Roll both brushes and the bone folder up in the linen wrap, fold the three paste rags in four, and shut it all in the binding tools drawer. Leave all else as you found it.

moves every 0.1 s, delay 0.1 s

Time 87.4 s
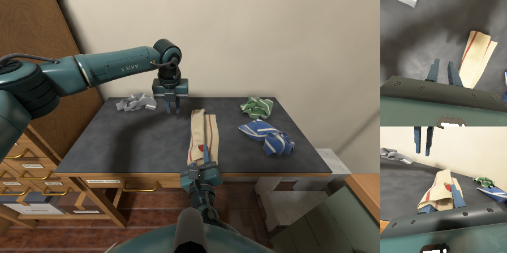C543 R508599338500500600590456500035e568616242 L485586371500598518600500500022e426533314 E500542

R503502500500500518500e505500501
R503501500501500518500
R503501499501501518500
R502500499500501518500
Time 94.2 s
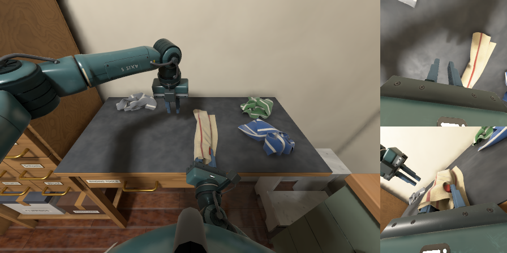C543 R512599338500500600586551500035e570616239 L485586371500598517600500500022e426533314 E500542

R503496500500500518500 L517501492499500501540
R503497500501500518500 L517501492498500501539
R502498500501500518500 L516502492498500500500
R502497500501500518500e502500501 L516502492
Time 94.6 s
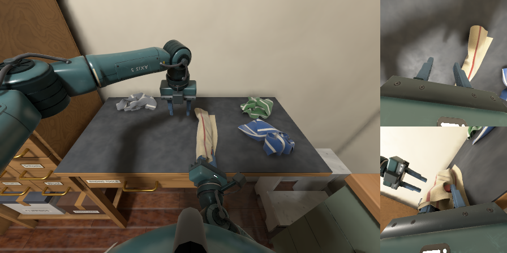C543 R513598338500500600571571500035e571616239 L491587368499599515600501500054e431533314 E500542

R502497500500500518500 L517502492499500500500
R503498500500500518500 L517501492498500500500
R503499500500500518500e499500496 L517501492
R503499500500501518500e503499501 L516501492499500500500
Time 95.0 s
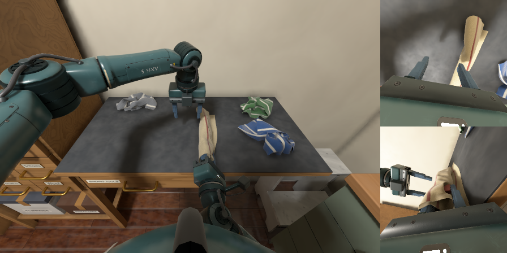C543 R514597338500500600550587500035e571616238 L498587365500599513600500500070e436533315 E500542

R503500500500501518500 L516502492498500500500
R503500500501500518500 L516502492
R502500500501500518500e500500496 L516501492
R502500500500500518500e503499501 L517501492499500500500
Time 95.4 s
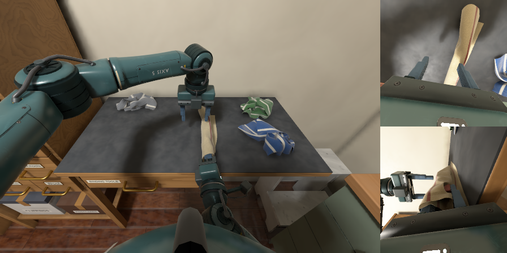C543 R515597338500500600526597500035e571616237 L505588361500599511600500500070e441534315 E500542

R502501500500500518500 L517502493498500500500
R503501500501500517500 L516502493
R502500500501500510500 L510501495
R501500500500500504500
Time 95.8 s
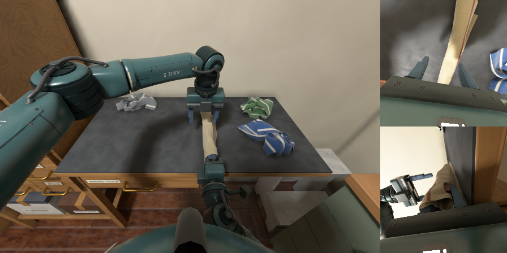C543 R516597338500500600501600500035e572616236 L512589358500600509600500500070e447534315 E500542

hold
hold
hold
hold
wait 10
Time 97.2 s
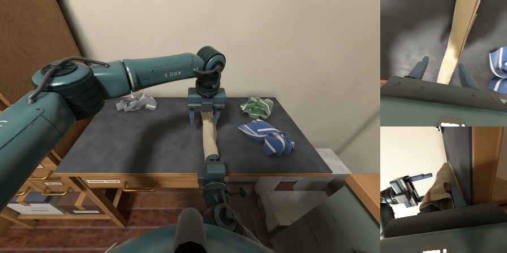C543 R516597338500500600500600500035e572616235 L512589358500600509600500500070e447534315 E500542

hold
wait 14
L504505499497500500500
L508510499495500500500
L510512498494500500500
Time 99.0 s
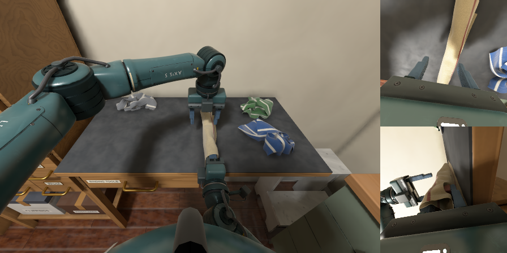C543 R516597338500500600500600500035e572616235 L513589358500600508600500500070e448535315 E500542

L508511499494500500500
L505511499
L502512500
L501511500
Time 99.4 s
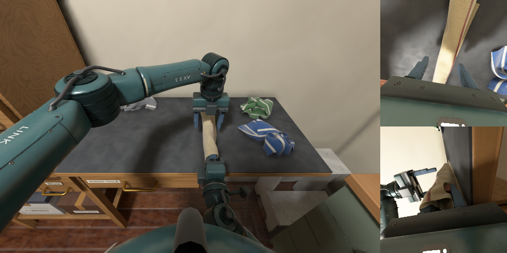C543 R516597338500500600500600500035e572616235 L516594357500600500600500500070e454538314 E500542

L500511500
L500511500
L500512500
L501511500
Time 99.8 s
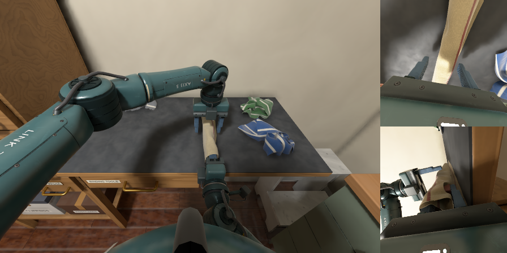C543 R516597338500500600500600500035e572616235 L516599357500600500600500500070e455541314 E500542

L501511500
L500507500
hold
hold
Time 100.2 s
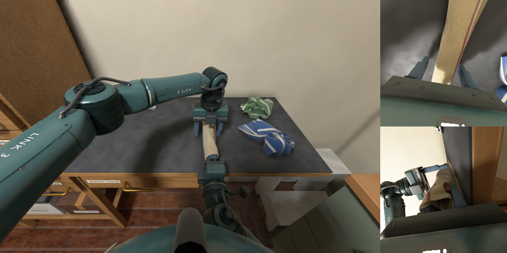C543 R516597338500500600500600500035e572616235 L516603357500600500600500500070e455543314 E500542

hold
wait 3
L500500500500500500497
hold
L500500500500500500497
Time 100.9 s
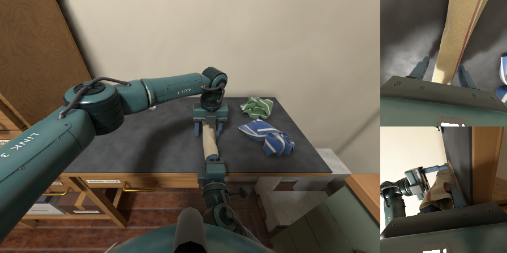C543 R516597338500500600500600500035e572616235 L516603357500600500600500500067e455543314 E500542

hold
L500500500500500500497
hold
L500500500500500500497
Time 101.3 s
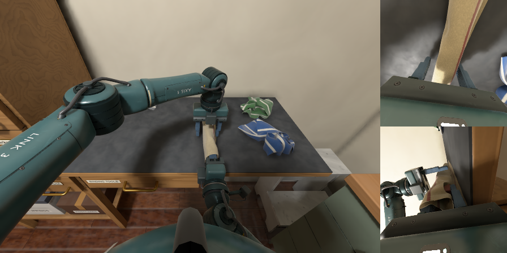C543 R516597338500500600500600500035e572616235 L516603357500600500600500500062e455543314 E500542

hold
L500500500500500500497
hold
L500500500500500500497
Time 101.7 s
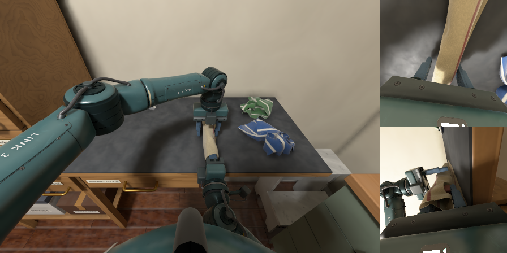C543 R516597338500500600500600500035e572616235 L516603357500600500600500500056e455543314 E500542

hold
L500500499500500500497
hold
L500500500500500500497
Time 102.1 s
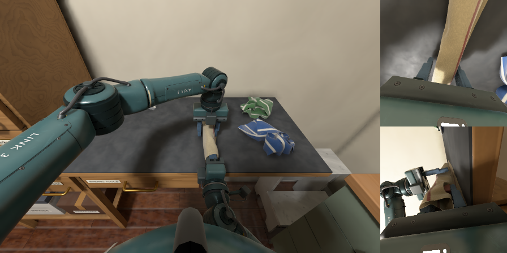C543 R516597338500500600500600500035e572616235 L516603357500600500600500500050e455543314 E500542

hold
L500500500500500500497
hold
L500500500500500500497
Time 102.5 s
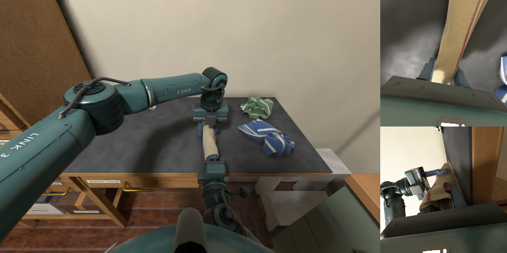C543 R516597338500500600500600500035e572616235 L516603357500600500600500500044e455543314 E500542

hold
L500500500500500500497
hold
L500499500500500500497
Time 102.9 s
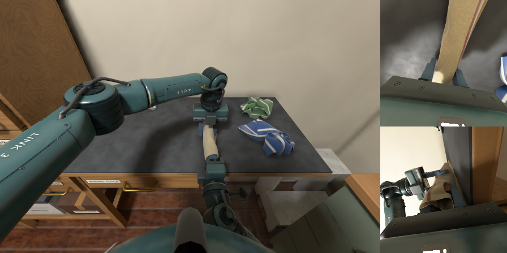C543 R516597338500500600500600500035e572616235 L516603357500600500600500500038e455543314 E500542

hold
L500500500500500500497
hold
R500500500500501500500 L500500500500500500497
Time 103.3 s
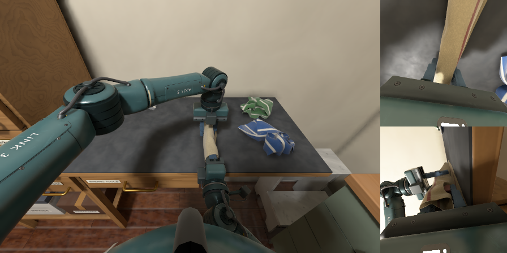C543 R516597338500500600500600500035e572616235 L516603357500600500600500500032e455543314 E500542

hold
L500500500500500500497
hold
L499500500500500500497
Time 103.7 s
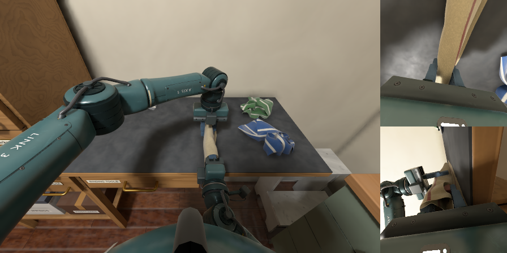C543 R516597338500500600500600500035e571616235 L516603357500600500600500500027e455543314 E500542

hold
L499500500500500500497
L500500500
hold
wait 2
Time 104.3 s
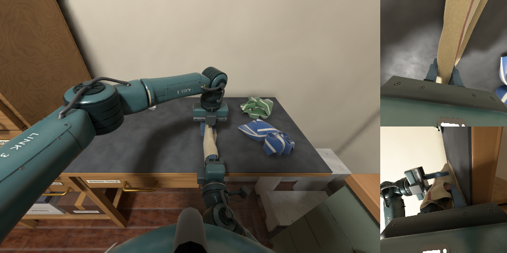C543 R516597338500500600500600500035e571616235 L516603357500600500600500500025e455543314 E500542

hold
hold
hold
hold
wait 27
